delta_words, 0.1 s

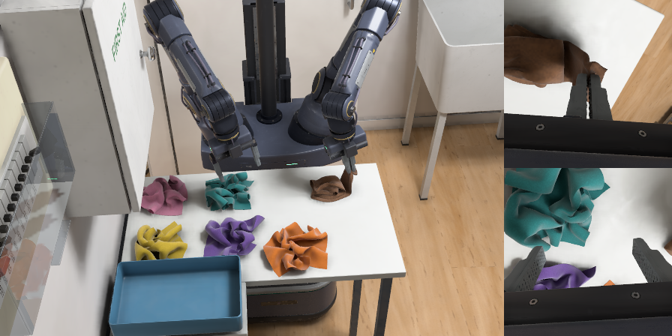R -95 1174 1324, 18 98 1, 91 -17 37, 100. L 219 1213 1356, 19 98 1, 94 -19 30, 3. Base. Camera 2169, -3 66 75, 100 5 0

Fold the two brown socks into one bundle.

R right 0 L left 12 up 7 near 4 cw 2 tipright 2 open 3 B500500500
